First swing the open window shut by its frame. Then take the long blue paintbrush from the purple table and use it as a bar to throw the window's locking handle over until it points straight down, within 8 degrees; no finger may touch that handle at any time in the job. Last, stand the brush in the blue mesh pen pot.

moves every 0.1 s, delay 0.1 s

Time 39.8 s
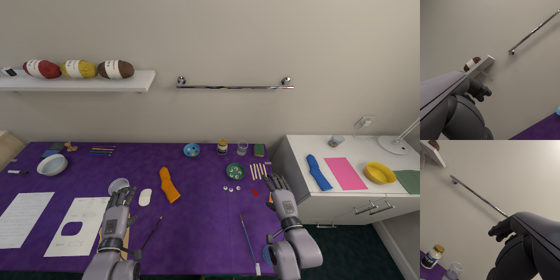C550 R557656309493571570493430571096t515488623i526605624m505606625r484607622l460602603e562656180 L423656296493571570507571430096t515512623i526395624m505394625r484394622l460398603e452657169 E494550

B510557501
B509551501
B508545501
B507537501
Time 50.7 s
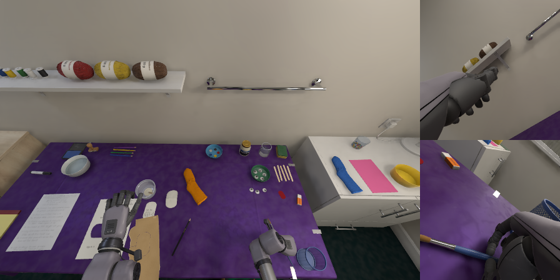C550 R586732272500600500600500500000t515538608i522555608m505545564r488543557l472539552e555659194 L423656296493571570507571430000t564404579i524419605m505416611r486422606l467432591e448657169 E494550

hold
hold
R500496500
R500492500
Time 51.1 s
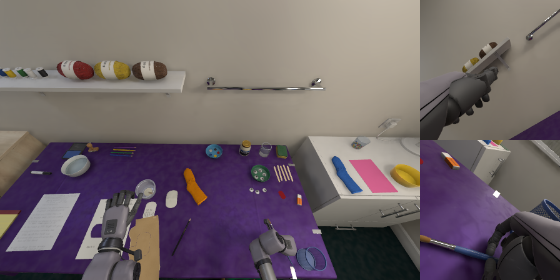C550 R586732272500600500600500500000t516538608i522555609m505545564r488543557l472539552e555659194 L423656296493571570507571430000t564404579i524419605m505416611r486422606l467432591e448657169 E494550

R500489500
R500489500
R500483500
R500474500
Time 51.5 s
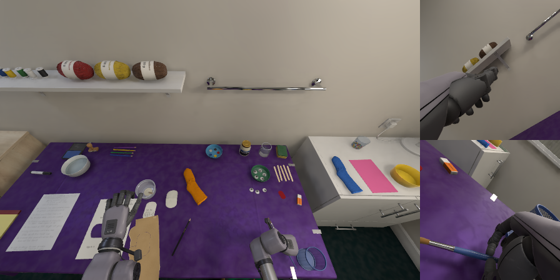C550 R586727272500600500600500500000t516538608i522555609m505545564r488543557l472539552e555659192 L423656296493571570507571430000t564404579i524419605m505416611r486422606l467432591e448657169 E494550

R500462500
R500452500
R499447501499500501500
R497448502499498502500
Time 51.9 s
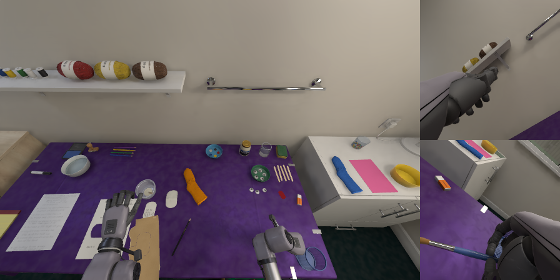C550 R586709272500600500600500500000t516538608i522555609m505545564r488543557l472539552e555659190 L423656296493571570507571430000t564404579i524419605m505416611r486422606l467432591e448657169 E494550

R491460505498493505500
R484476507497489509500
R480489508497487511500
R480497509497486511500
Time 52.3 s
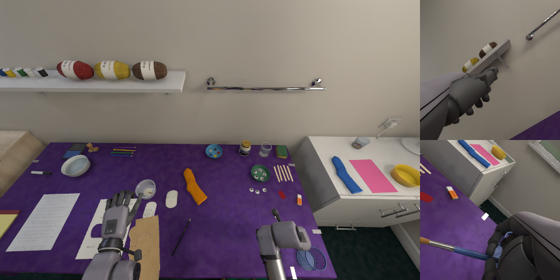C550 R581695274490599497599510512000t516538608i522555609m505545564r488543557l472539552e554659192 L423656296493571570507571430000t564404579i524419605m505416611r486422606l467432591e448657169 E494550

R480500509497486511500
R480500509497486512500
R480500509497486512500
R480500509496486512500
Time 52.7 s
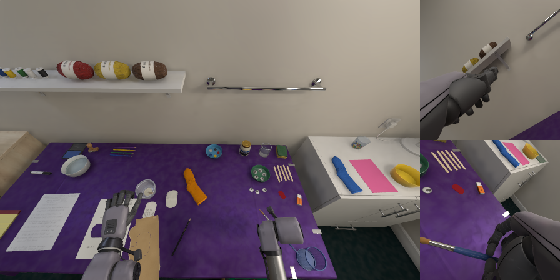C550 R572694277476596489591527531000t516538608i522555609m505545564r488543557l472539552e552659195 L423656296493571570507571430000t564404579i524419605m505416611r486422606l467432591e448657169 E494550

R479500509497486511500
R479498509498486511500
R479496508500486511500
R478494508501485511500
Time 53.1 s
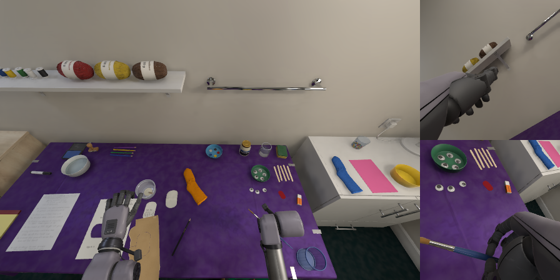C550 R563694280465591480579541545000t516538608i522555609m505545564r488543557l472539552e552660200 L423656296493571570507571430000t564404579i524419605m505416611r486422606l467432591e448657169 E494550

R477492508502485511500
R477491507502485512500
R477491507503485512500
R478490508503486511500
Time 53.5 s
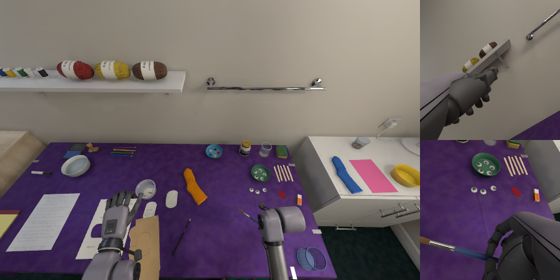C550 R552690283455585472557552564000t516538608i522555609m505545564r488543557l472539552e552660203 L423656296493571570507571430000t564404579i524419605m505416611r486422606l467432591e448657169 E494550

R477491508503486511500
R477491507503486511500
R477491507503486511500
R477491507504486511500
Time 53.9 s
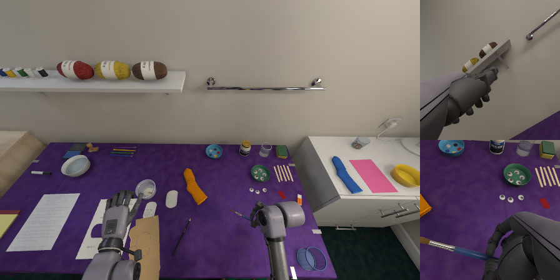C550 R542686286449578465533556576000t516538608i522555609m505545564r488543557l472539552e552660206 L423656296493571570507571430000t564404579i524419605m505416611r486422606l467432591e448657169 E494550

R478492507505487511500
R478492506507487511500
R479493506508488511500
R478493506508488511500
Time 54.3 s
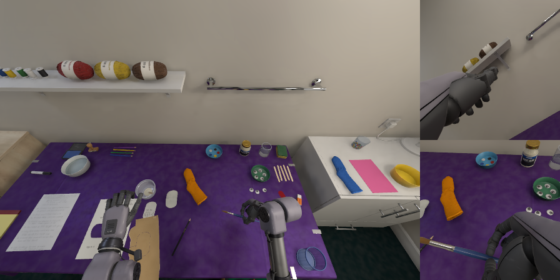C550 R532682289444573461508552585000t516538608i522555609m505545564r488543557l472539552e552660210 L423656296493571570507571430000t564404579i524419605m505416611r486422606l467432591e448657169 E494550

R479493506508488511500
R478492506508488511500 L501501501
R478492506508488511500 L507506506498504497500
R479493506508488511500 L515511511496508494500
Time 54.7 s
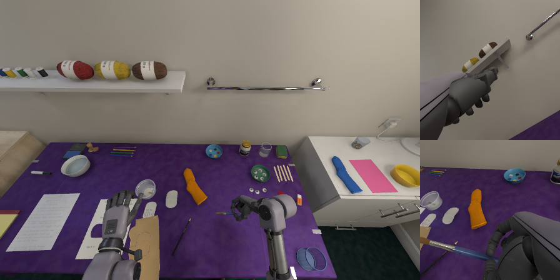C550 R522679292440569458484541590000t516538608i522555609m505545564r488543557l472539552e552660211 L424656296493571570507570429000t564404579i524419605m505416611r486422606l467432591e448657170 E494550

R479494507509488512500 L521513515495511492500
R480496507510490512500 L526514517495513491500
R481498506511491511500 L528512516496515491500
R482500505512492511500 L528509514496516492500
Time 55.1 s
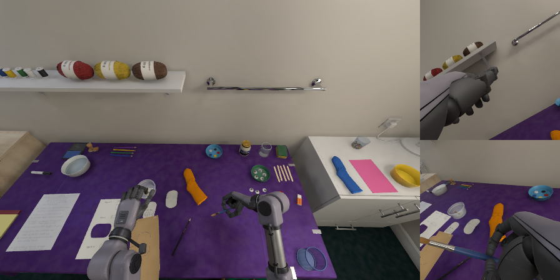C550 R513677294437564457463524590000t516538608i522555609m505545564r488543557l472539552e552659214 L434662303513575564503565424000t564404579i524419605m505416611r486422606l467432591e447658176 E494550

R482501505512492512500 L529506512497516492500
R484502505512493511500 L530503511498516492500
R484502505512493511500 L530499509500517493500
R483501505512493512500 L529496507501517494500
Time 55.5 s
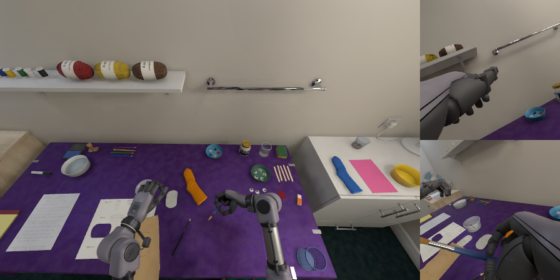C550 R505677297431561461451501587000t516538608i522555609m505545564r488543557l472539552e552659214 L448665307536575556491562422000t564404579i524419605m505416611r486422606l467432591e444660184 E494550

R482500506512493512500 L529493505501517493500
R484497506512493512500 L529491504502517493500
R485491506513494512500 L528489502503517494500
R487486505513496512500 L526487500504516494500
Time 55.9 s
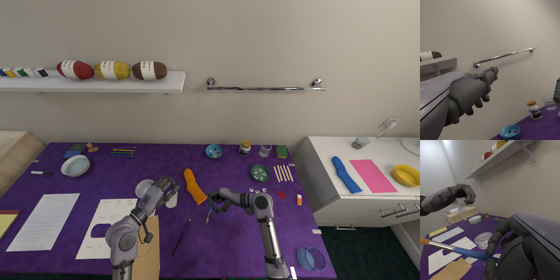C550 R498676299425555463443476579000t516538608i522555609m505545564r488543557l472539552e552659217 L461661309555570546478565427000t564404579i524419605m505416611r486422606l467432591e441660191 E494550

R489481505513497512500 L524484498505516494500
R490478505513498512500 L522483497506516494500
R490476506514498512500 L521481497507516494500
R490476505514498512500 L521480496507515494500
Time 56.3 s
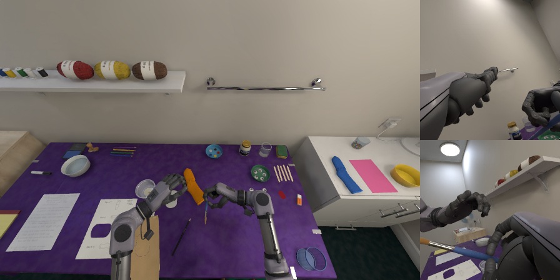C550 R493667302417548470447451569000t516538608i522555609m505545564r488543557l472539552e553659220 L472654308570561537468573439000t564404579i524419605m505416611r486422606l467432591e439660198 E494550

R490476506513499513500 L518479494508514494500
R490476506513499513500 L516478492509514493500
R491475505513499513500 L514477491509515493500
R494473505513500513500 L513477492509514494500
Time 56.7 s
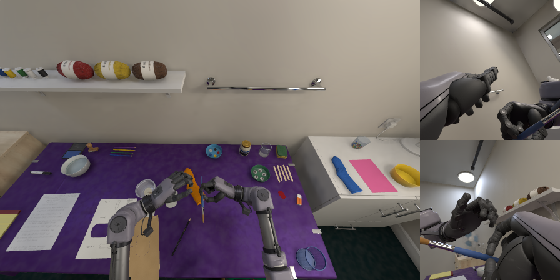C550 R488656305410538477456429556000t516538608i522555609m505545564r488543557l472539552e552658223 L480645305582550528464583456000t564404579i524419605m505416611r486422606l467432591e437659204 E494550

R497472506512502513500 L511476491510513494500
R499470506512504513500 L510476490510513493500
R499471506512504513500 L507476489510512493500
R499471506512504514500 L505476488511511492500
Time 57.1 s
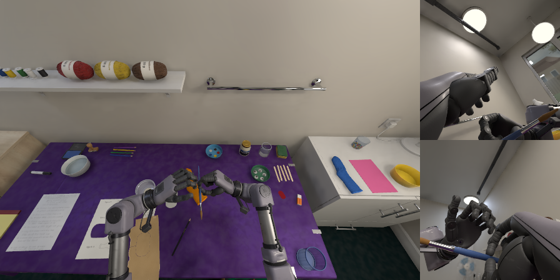C550 R486643307404523487473413542000t516538608i522555609m505545564r488543557l472539552e552657226 L485634300591539517466591476000t564404579i524419605m505416611r486422606l467432591e435658210 E494550

R500470506511504514500 L504476488511511492500
R499471506511504513500 L503476488511511493500
R499475505510503511500 L503479490510510494500
R499482504507502509500 L502484492507508495500
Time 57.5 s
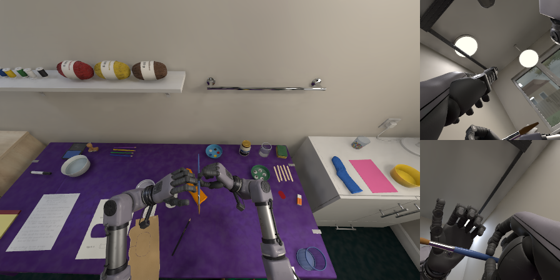C550 R486630310400506495493404527000t516538608i522555609m505545564r488543557l472539552e552656230 L487623294596527508474596497000t564404579i524419605m505416611r486422606l467432591e433656215 E494550

R500491502503501505500 L501491495504504497500
hold
hold
R500500500500500500500
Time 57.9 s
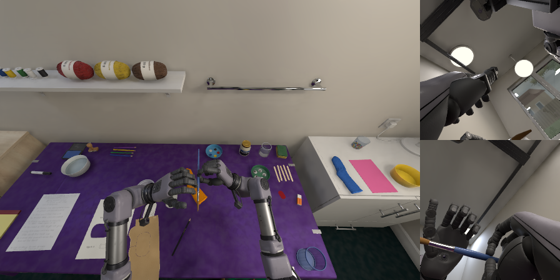C550 R486626311400500497499403523000t516538608i522555609m505545564r488543557l472539552e551655232 L487620293597523504477597503000t564404579i524419605m505416611r486422606l467432591e433656218 E494550

L501501501
L508508501501500500500
L515516501503500500500
L519521502503500500500
L518522502503500500500
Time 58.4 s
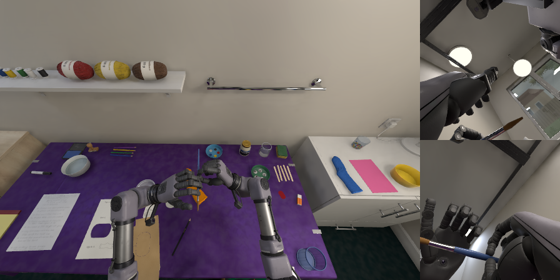C550 R486626311400500497499403523000t516538608i522555609m505545564r488543557l472539552e551655232 L490623293597523505477597505000t564404579i524419605m505416611r486422606l467432591e438656218 E494550

L515520502503500500500
L513518502
L510515502
L508512501
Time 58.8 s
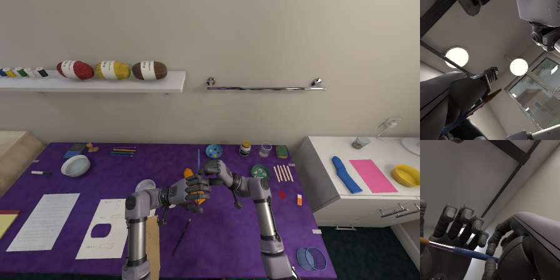C550 R486626311400500497499403523000t516538608i522555609m505545564r488543557l472539552e551655232 L497632294597522506478597509000t564404579i524419605m505416611r486422606l467432591e446657217 E494550

L504507500
hold
Ri499496498
hold
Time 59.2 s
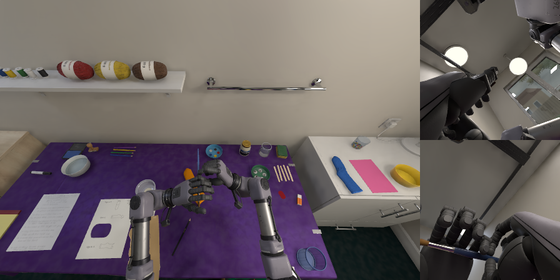C550 R486626311400500497499403523000t516538608i522555609m505545564r488543557l472539552e551655232 L499635294597522506478597509000t564404579i524419605m505416611r486422606l467432591e448657217 E494550

Li500505498m500506498r500505498l501504498
Li499513493m500514492r501514492l502511494
Li499513493m500514492l502511493
Li499512492m500513491r501512491l502509493
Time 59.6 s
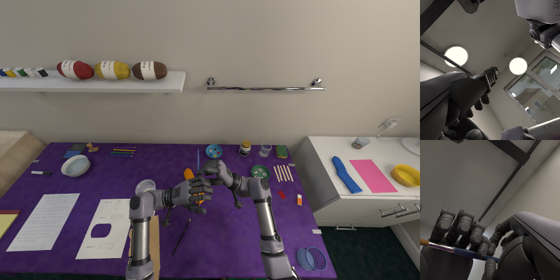C550 R486626311400500497499403523000t516538608i522555609m505545564r488543557l472539552e551655232 L499635294597522506477597509000t564404579i523428601m505425606r487431601l469439587e448657217 E494550

Li499510491m500511490r501510490l501507492
Li499508490m500510490r501509490l501506491
Li500507490m500508489r500508489l501505491
Li500506490m500507489r500506489l501504491
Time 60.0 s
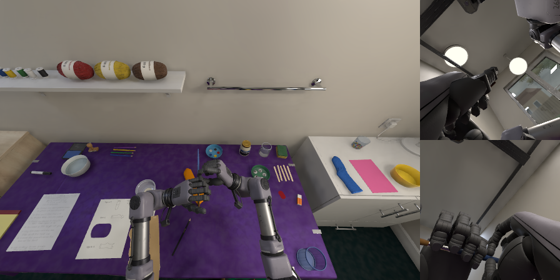C550 R486626311400500497499403523000t516538608i522555609m505545564r488543557l472539552e551655232 L499635294597522506477597509000t564404579i523440589m505439594r488444589l470448576e448657217 E494550

Li500506490m500507488r500506489l501504491
Li500506489m500507488r500506488l500502497
Li500506489m500506488r500506488l500499503
Li500504491m500505490r500504491l500499502
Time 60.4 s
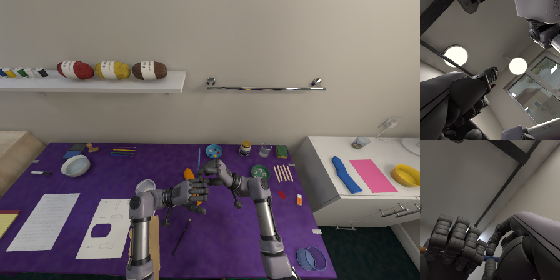C550 R486626311400500497499403523000t515538608i522555609m505545564r488543557l472539552e551655232 L499635294597522506477597509000t564404579i522448576m505448579r488451574l471452568e448657217 E494550

Li500499500m500499500r500500501
Li500500499m500499500r500499500l500500499
Lm500500499r500500499l500500499
Li500500499m500500499r500500499
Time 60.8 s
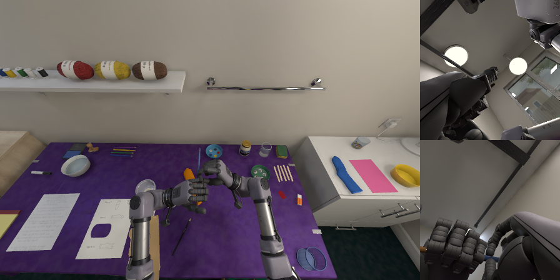C550 R486626311400500497499403523000t515538608i522555609m505545564r488543557l472539552e551655232 L499635294597522506477597509000t564404579i522450572m505449574r488453570l471451570e448657217 E494550

Li500500498m500500498r500500499
Lm500500498r500500499l500500499
Li500500497r500500498
Lm500500497r500500498
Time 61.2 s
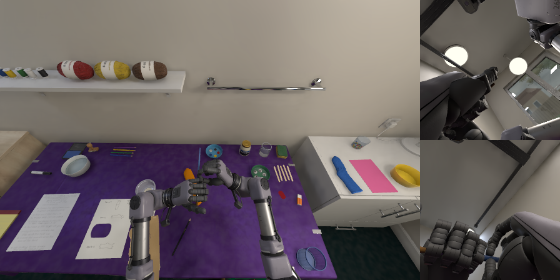C550 R486626311400500497499403523000t515538608i522555609m505545564r488543557l472539552e551655232 L499635294597522506477597509000t564404579i522451571m505450572r488453568l471451569e448657217 E494550

Lr500500498l500500499
Li500500498m500500497r500500498
Li500500498r500500498
Li500500498m500500497r500500498l500500499
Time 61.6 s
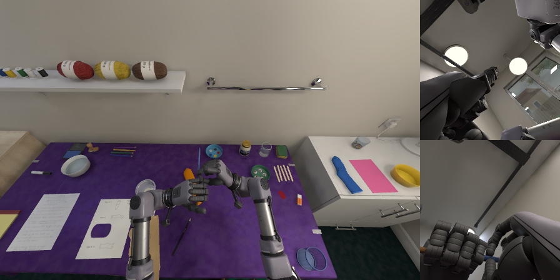C550 R486626311400500497499403523000t515538608i522555609m505545564r488543557l472539552e551655232 L499635294597522505477597509000t564404579i522451569m505450569r488453566l471451568e448657217 E494550

Li500500498r500500498
Li500500498m500500498r500500498
Li500500498m500500498r500500498l500500499
Li500500498m500500498r500500498
Li500500498m500500498r500500498
Li500500498m500500498l500500499
